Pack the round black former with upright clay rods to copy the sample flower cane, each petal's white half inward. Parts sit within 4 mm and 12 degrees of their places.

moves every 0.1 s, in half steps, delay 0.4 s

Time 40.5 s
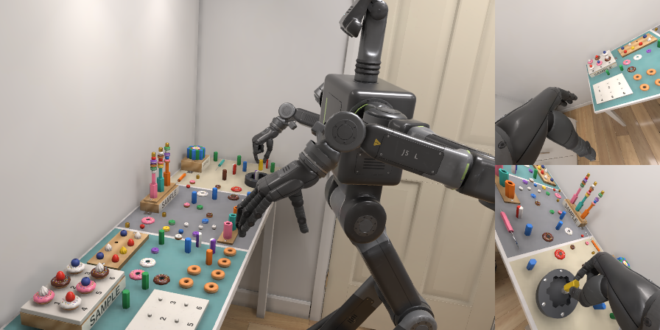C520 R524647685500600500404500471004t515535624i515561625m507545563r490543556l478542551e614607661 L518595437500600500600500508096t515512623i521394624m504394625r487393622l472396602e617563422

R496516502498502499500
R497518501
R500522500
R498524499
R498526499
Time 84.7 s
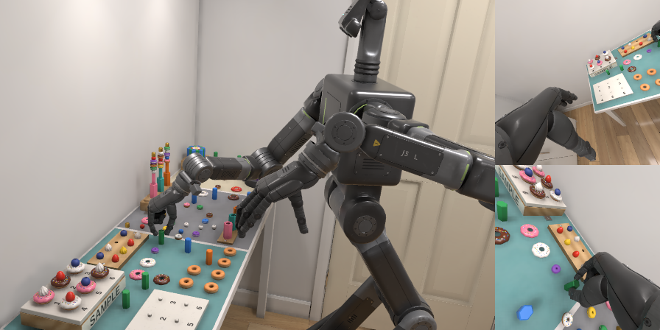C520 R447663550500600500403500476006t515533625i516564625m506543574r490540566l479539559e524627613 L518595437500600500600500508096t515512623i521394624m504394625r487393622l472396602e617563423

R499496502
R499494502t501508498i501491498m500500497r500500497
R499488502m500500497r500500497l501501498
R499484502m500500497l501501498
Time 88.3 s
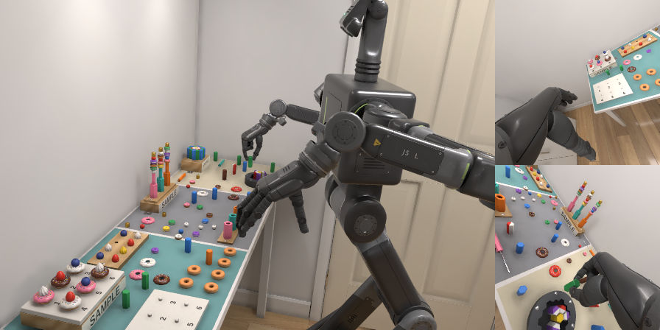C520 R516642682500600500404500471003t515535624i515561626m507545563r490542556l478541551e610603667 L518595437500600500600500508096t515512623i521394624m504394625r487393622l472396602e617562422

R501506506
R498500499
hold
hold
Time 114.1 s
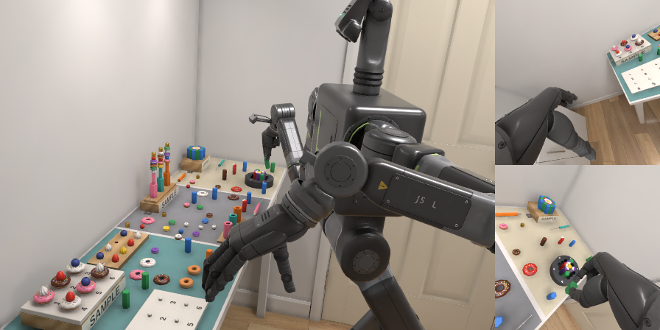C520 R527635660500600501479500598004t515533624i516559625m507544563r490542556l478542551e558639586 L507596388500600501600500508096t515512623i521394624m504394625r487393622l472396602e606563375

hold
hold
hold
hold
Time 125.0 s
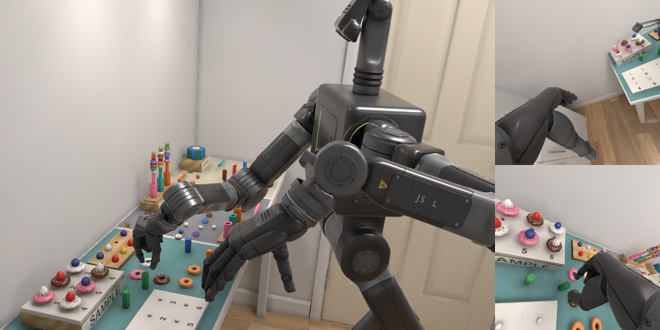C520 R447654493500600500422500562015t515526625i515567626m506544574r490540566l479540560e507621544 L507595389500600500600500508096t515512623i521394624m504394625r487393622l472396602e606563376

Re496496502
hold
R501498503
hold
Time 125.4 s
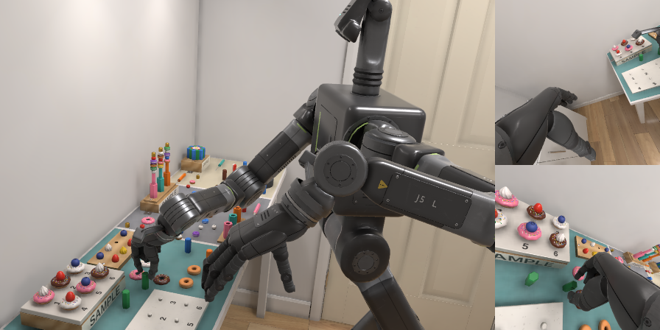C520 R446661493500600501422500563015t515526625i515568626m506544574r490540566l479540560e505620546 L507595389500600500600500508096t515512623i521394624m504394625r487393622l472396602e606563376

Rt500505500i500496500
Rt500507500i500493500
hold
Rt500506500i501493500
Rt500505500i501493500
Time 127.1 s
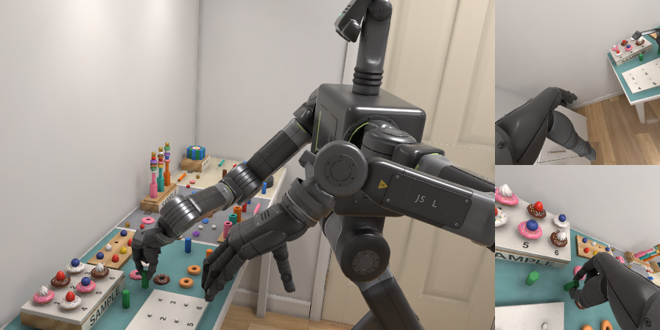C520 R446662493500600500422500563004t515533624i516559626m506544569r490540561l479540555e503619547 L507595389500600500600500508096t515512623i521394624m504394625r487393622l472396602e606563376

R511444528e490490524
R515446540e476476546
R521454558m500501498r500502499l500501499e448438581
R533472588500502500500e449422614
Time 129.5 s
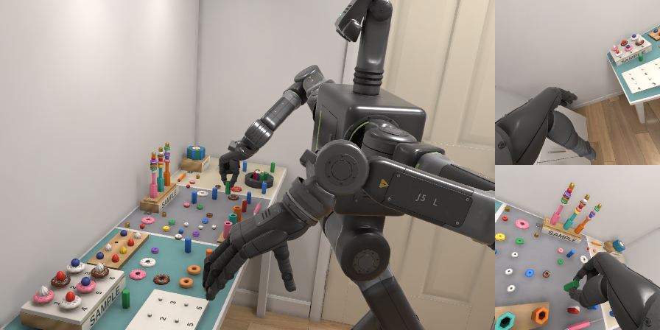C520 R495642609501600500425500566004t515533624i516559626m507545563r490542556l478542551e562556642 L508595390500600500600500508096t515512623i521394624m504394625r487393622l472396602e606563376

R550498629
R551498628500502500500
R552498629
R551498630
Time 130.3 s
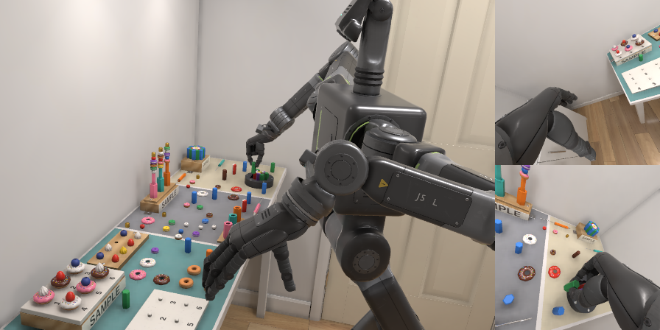C520 R518643665501600500426501567004t515533624i516559626m507545563r490542556l478542551e585536634 L508595390500600500600500508096t515512623i521394624m504394625r487393622l472396602e606562375

R510516530
R503508511
hold
hold
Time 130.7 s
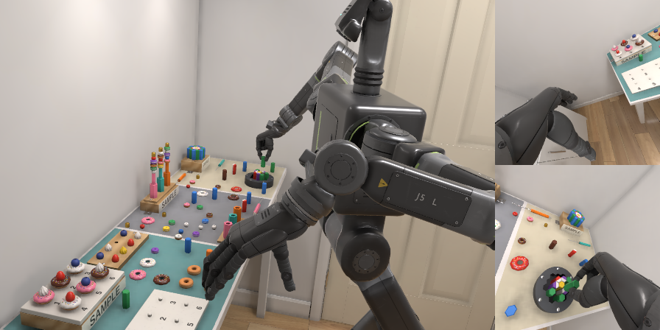C520 R527645688500600500427500568004t515533624i516559626m507545563r490542556l478542551e579537636 L508595390500600500600500508096t515512623i521394624m504394625r487393622l472396602e606562375

hold
hold
hold
R498496496
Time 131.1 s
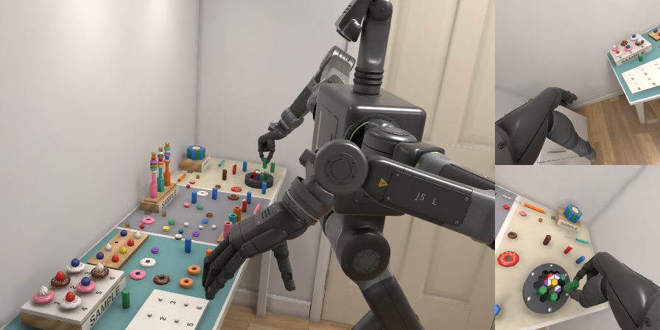C520 R529648692500600500427500568004t515533624i516559626m507545563r490542556l478542551e578541637 L508595390500600500600500508096t515512623i521394624m504394625r487393622l472396602e606562375

hold
hold
hold
R500504500
R499512502
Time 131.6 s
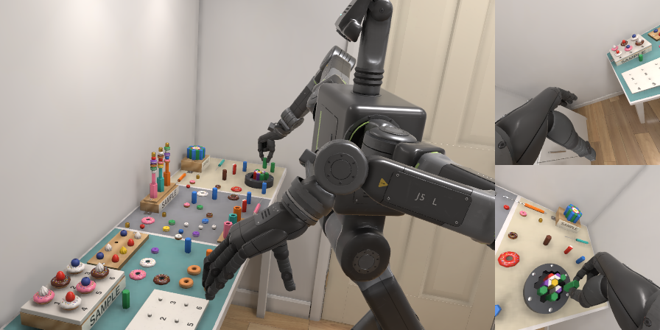C520 R529648691500600500427500568004t515533624i516559626m507545563r490542556l478542551e579540637 L508595390500600500600500508096t515512623i521394624m504394625r487393622l472396602e606562375

R497514501
R498514499
R498516496
R496516495
R496516495
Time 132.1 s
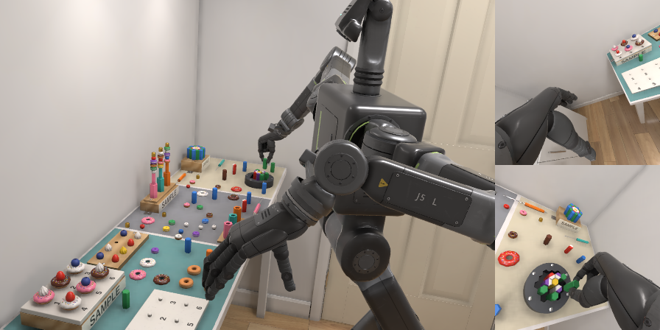C520 R529649692500600501427500568004t515533624i516559626m507545563r490542556l478542551e579542638 L508595390500600500600500508096t515512623i521394624m504394625r487393622l472396602e606562375

R499516497
R499518497
R498518499
R498520499
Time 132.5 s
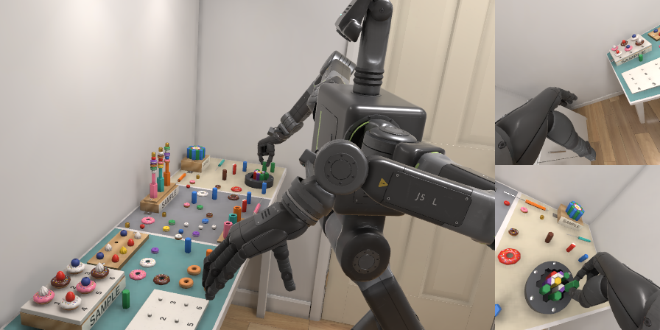C520 R529653691500600500427500568004t515533624i516559626m507545563r490542556l478542551e579545638 L508595390500600500600500508096t515512623i521394624m504394625r487393622l472396602e606562375

R500522500
R498518499
R498514499
R498508499
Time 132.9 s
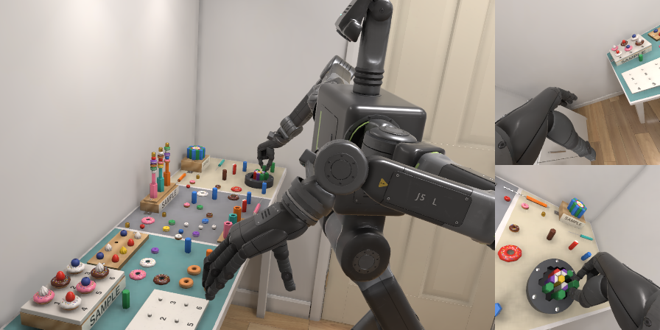C520 R529657691500600500427500568004t515533624i516559626m507545563r490542556l478542551e580549639 L508595390500600500600500508096t515512623i521394624m504394625r487393622l472396602e606562375

hold
hold
Rt501507498i501493498
Rt500502499i500498499
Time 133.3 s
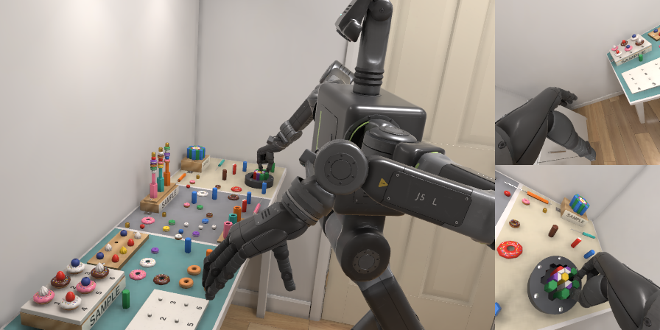C520 R529661691500600500427500568004t515533624i516559626m507545563r490542556l478542551e580553639 L508595390500600500600500508096t515512623i521394624m504394625r487393622l472396602e606562375

Rt500499500i500501500
Rt500499500i500501500
Rt500498500i500502500
Rt500498500i500502500
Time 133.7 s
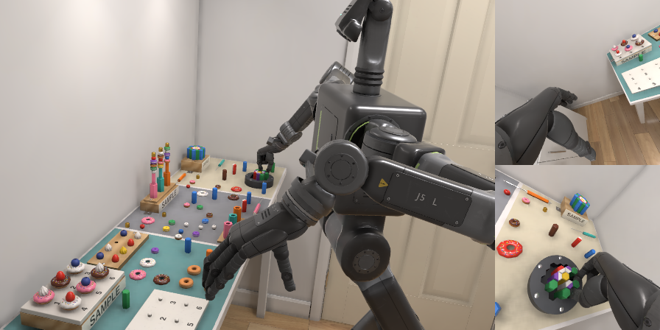C520 R529661691500600501427500568005t515533624i516559626m507545563r490542556l478542551e580554639 L508595390500600500600500508096t515512623i521394624m504394625r487393622l472396602e606562375

Rt500496500i499504500
Rt500498500m500500502r500499502l500499501
Rm500497504r500497503l500500503
Ri500501500m500500505r500499506l500499504
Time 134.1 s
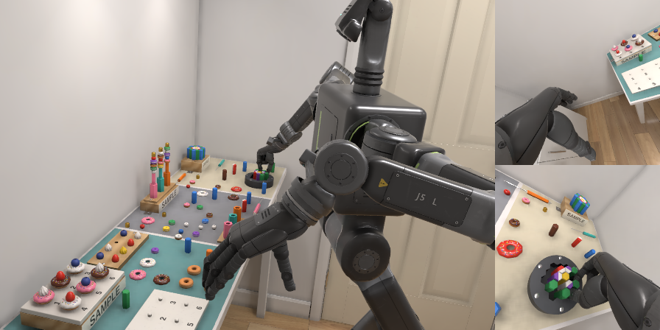C520 R529662691500600501427500568007t515531624i516561626m507545563r490542556l478542551e580554639 L508595390500600500600500508096t515512623i521394624m504394625r487393622l472396602e606562375

R498496499m500498505r500499504
R498484499m500500507r500500503l501497504
R498466499r500500502l501498503
R501442498m500501504r500500502l501499503
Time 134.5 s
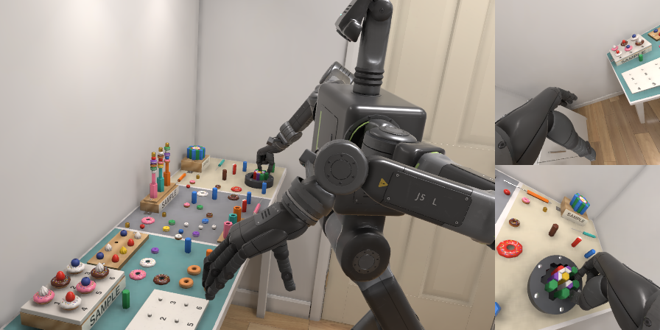C520 R529662691500600501427500568011t515528624i515565626m507544565r490541558l478541552e580554639 L508595390500600500600500508096t515512623i521394624m504394625r487393622l472396602e606562375

R498426499r500500502
R483426504502498501500r500500502l500500502
R463438510506496501500r500500502l500500501
R433448517511492502500
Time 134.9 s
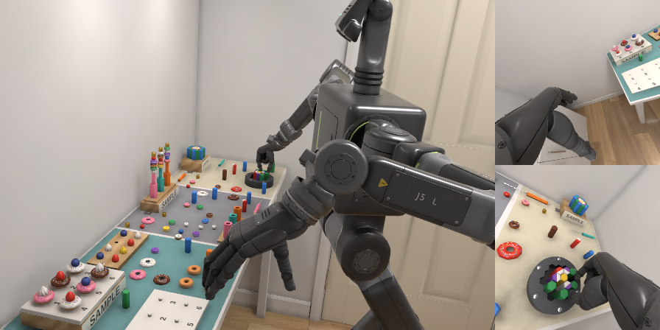C520 R529659691500600501427500568011t515528624i515565626m507543572r490540563l479539557e580551639 L508595390500600500600500508096t515512623i521394624m504394625r487393622l472396602e606562375

R403450525517488503500
R371450519521486504500
R351450509522484506500
R346456494519484507500
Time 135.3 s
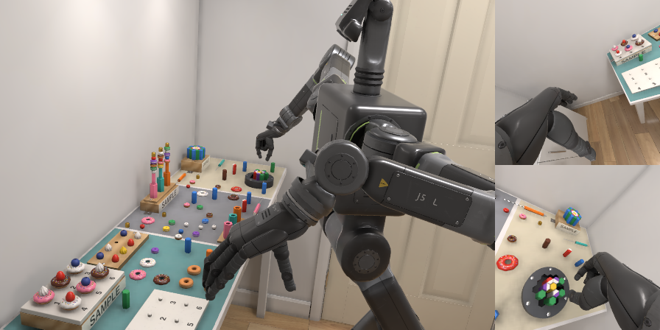C520 R526644692500600503426498567011t515528624i515565626m507544574r490540565l479539559e577539637 L508595390500600500600500508096t515512623i521394624m504394625r487393622l472396602e606562375

R352466481516486508500
R365478471511490509500e440520503
R378488465505494510500e447526502
R395500461502498508500
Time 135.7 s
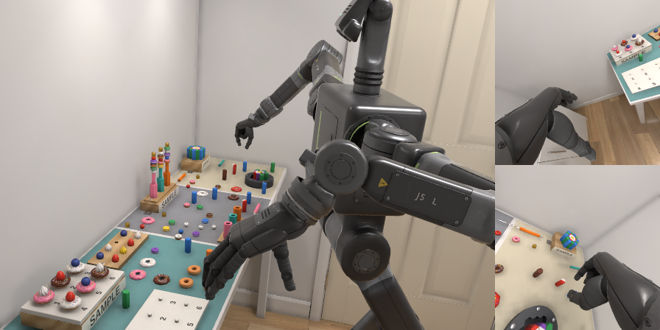C520 R501634697496599516420487558011t515528624i515565626m507544574r490540566l479539559e565537638 L508595390500600500600500508096t515512623i521394624m504394625r487393622l472396602e606562375

R409508461499502509500
R429518466498504508500
R449522473493508507500
R470528484491512504500
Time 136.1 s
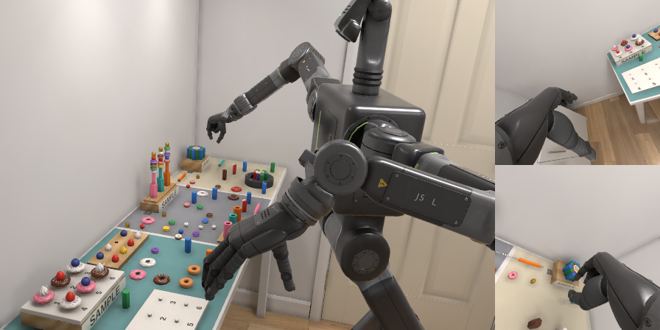C520 R472630692489597523416479551011t515528624i515565626m507544574r490540566l479539559e551540639 L507595390500600500600500508096t515512623i521394624m504394625r487393622l472396602e606563376

R490534494489516503500
R512538507487520502500
R531538519487524502500
R552534530487528499500
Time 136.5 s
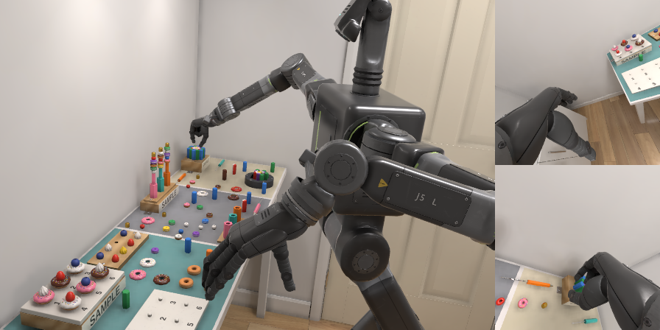C520 R457634685485597521419476554011t515528624i515565626m507544574r490540566l479539559e546551640 L508595390500600500600500508096t515512623i521394624m504394625r487393622l472396602e607563376

R571526541488530497500
R592512552486532496500
R613504560487534494500
R636496570488536493500
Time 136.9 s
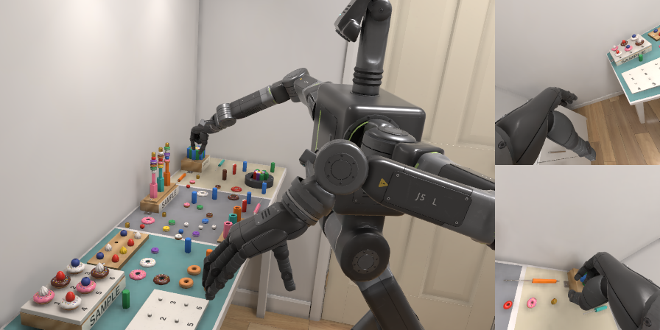C520 R460642686487598514428481567011t515528624i515565626m507544574r490540566l479539559e549561641 L508595390500600500600500508096t515512623i521394624m504394625r487393622l472396602e607563376

R654498571488538493500e476448485
R659498570493538493500e466460483
R654496562495536492500e457484485
R650498557495532492500e465508492
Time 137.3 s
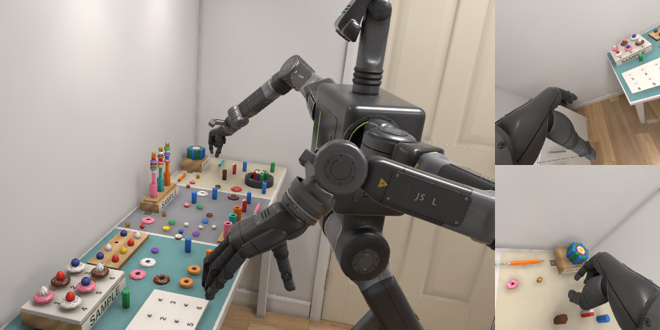C520 R479646696492599507445490583011t515528624i515565626m507544574r490540566l479539559e545549640 L507595390500600500600500508096t515512623i521394624m504394625r487393622l472396602e606563376

R647498551497530493500e486524503
R630498540498526496500
R594498527499518497500
R554500515499510497500
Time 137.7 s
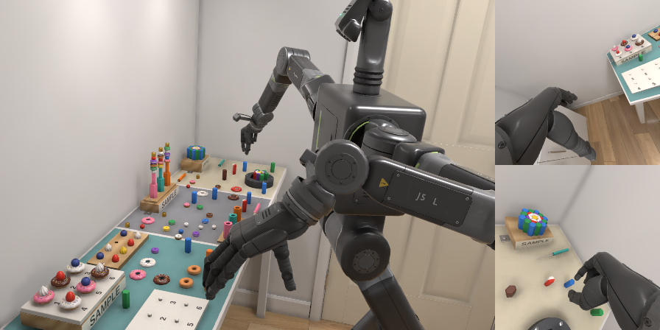C520 R511645711496600502469497595011t515528624i515565626m507544574r490540566l479539559e539542637 L508595390500600500600500508096t515512623i521394624m504394625r487393622l472396602e606563376

R520506505501506498500
R503516499501502498500
R497528498
R498532499
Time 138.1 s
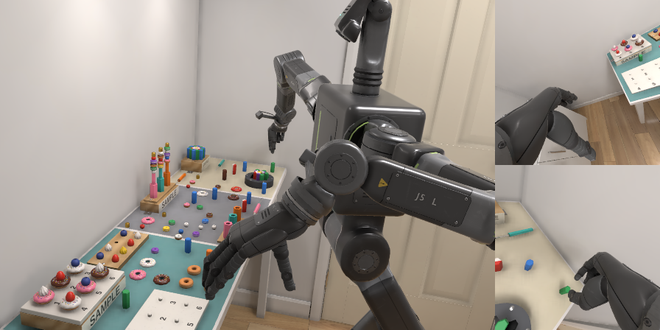C520 R538645720499600500487500599011t515528624i515565626m507544574r490540566l479539559e539546638 L508595390500600500600500508096t515512623i521394624m504394625r487393622l472396602e606563376

R501526498
R498514499
hold
R497498498
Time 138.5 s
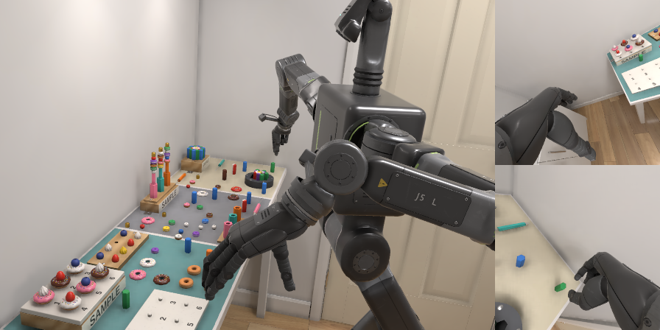C520 R541649720500600500489500599011t515528624i515565626m507544574r490540566l479539559e541549639 L507595390500600500600500508096t515512623i521394624m504394625r487393622l472396602e606563376

hold
hold
R496498502500502500500t500497500i500503500
R493500503
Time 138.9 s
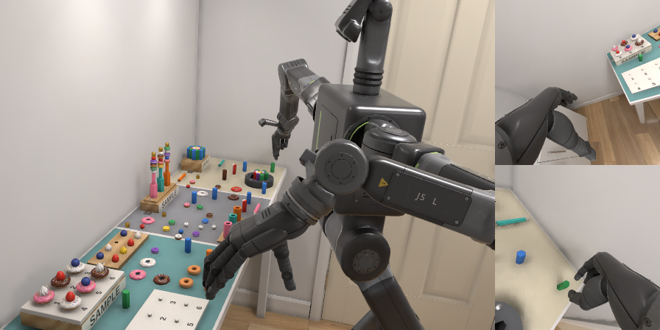C520 R541653721500600500489500599011t515528624i515565626m507544574r490540566l479539559e543552640 L508595390500600500600500508096t515512623i521394624m504394625r487393622l472396602e606563376

R491510504500502500500t500498500i500502500
R490520505500502500500
R493532503
R497540501
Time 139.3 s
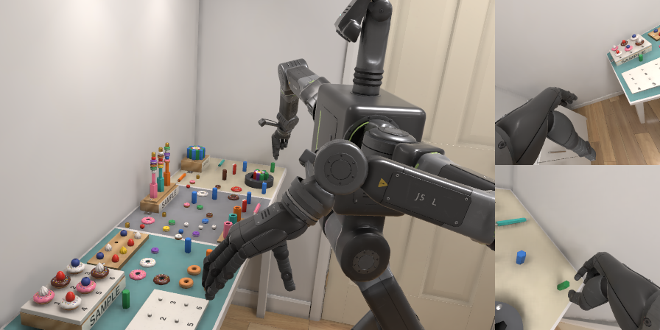C520 R541653721500600500489500599012t515528624i515566626m507544574r490540566l479539559e542553640 L508595390500600500600500508096t515512623i521394624m504394625r487393622l472396602e606563376

R498534499e526530504
R500520500e521520504
Re512510500
hold
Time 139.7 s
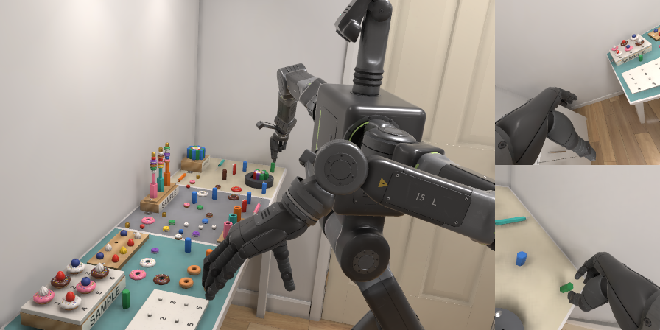C520 R540657722500600500490500600015t515526624i515568626m507544574r490540566l479539559e543557640 L507595390500600500600500508096t515512623i521394624m504394625r487393622l472396602e606563376

hold
hold
Rt500503500i500496500
R498498499t500506500i500494500
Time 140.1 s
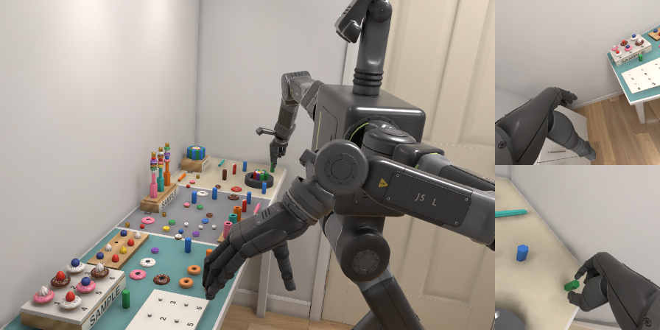C520 R540663722500600500491500600015t515526624i515568626m507544574r490540566l479539559e546562641 L508595390500600500600500508096t515512623i521394624m504394625r487393622l472396602e606563376

Ri500494500
Rt500505500i500493500
Rt500504500i501494500
Rt500504500i501493500
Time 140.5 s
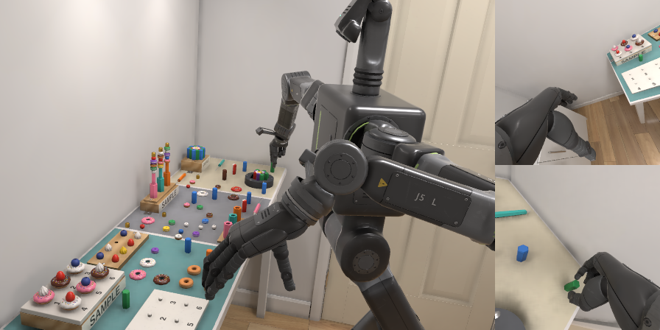C520 R540663722500600500491500600013t515527624i515566626m507544574r490540566l479539559e546562641 L508595390500600500600500508096t515512623i521394624m504394625r487393622l472396602e606563375

Rt501504499i501495498
Rt501508497i501491496m500500497r500500497l500501498
Rt501509497l501500497
R498496499t501511497i502490497m500500497r500500497l501500497
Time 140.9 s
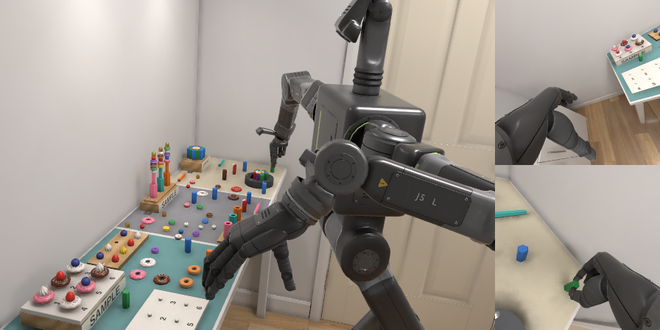C520 R540663722500600500491500600005t515532625i516560627m507544574r490540566l479539559e546562641 L508595390500600500600500508096t515512623i521394624m504394625r487393622l472396602e606563376

R498492499m500500497r500500497l501501498
R498486499m500500497r500500497l501500498
R498482499t501509498i501490497m500500497r500500497l500500498
R497472498
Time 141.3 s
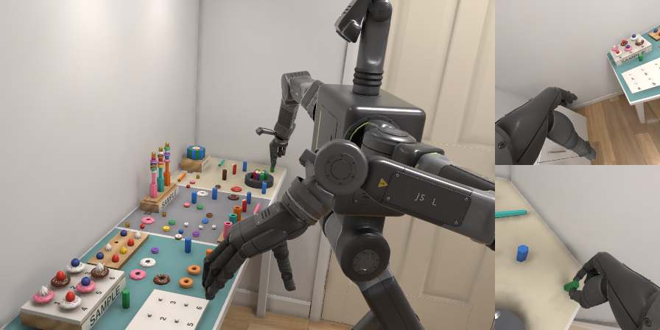C520 R540663722500600500491500600004t515532624i516559625m507544571r490540563l479539557e546562641 L508595390500600500600500508096t515512623i521394624m504394625r487393622l472396602e606563376

R497460498m500500497r500501497l500500498e495466497
R497446498
R499438497t501510497m500500497l500501498
R498444492500502500500
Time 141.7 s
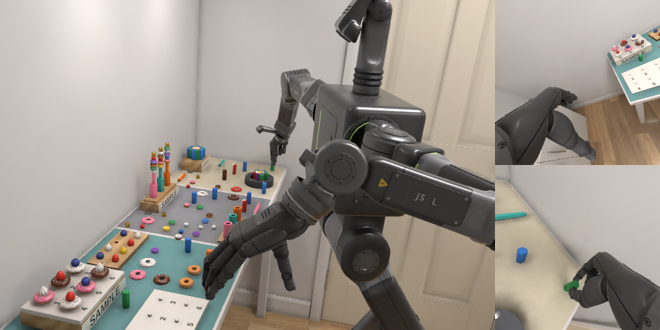C520 R540660722500600500491500600004t515532625i516559626m507544568r490540560l479539555e546560641 L508595390500600500600500508096t515512623i521394624m504394625r487393622l472396602e606563376

R495454485502504501500m500501498r499501499
R490474470502504501500
R485490460502504501500l500501499
R474498447501506503500r500501499
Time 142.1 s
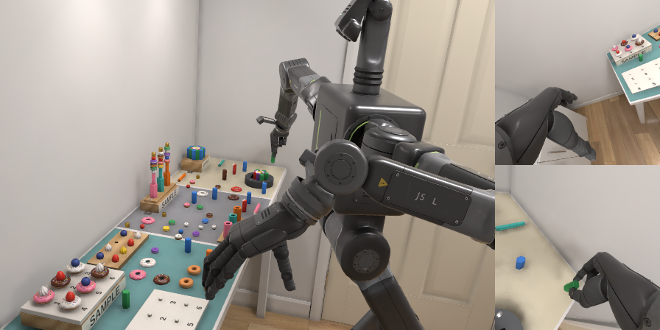C520 R540649722500600500491500600004t515532625i516559626m507544565r490541558l479540552e543551640 L508595390500600500600500508096t515512623i521394624m504394625r487393622l472396602e606562376

R464498436502508504500e558462498
R451498430502508504500e543470496
R437498426501508503500
R427498427499510502500
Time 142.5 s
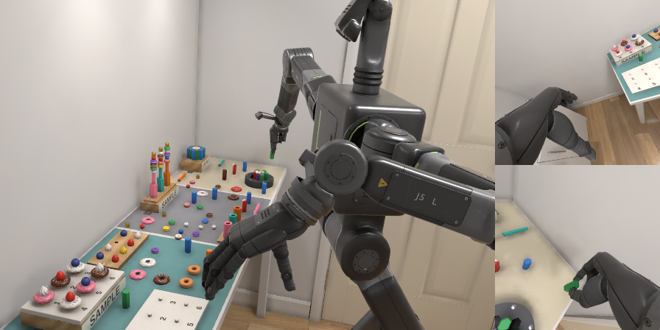C520 R537645715498600501494499600005t515532624i516559626m507545563r490542557l478541552e545542638 L507595390500600500600500508096t515512623i521394624m504394625r487393622l472396602e606562376

R426498433500510500500
R431498444500512500500
R443498455498512499500
R459500468497512498500
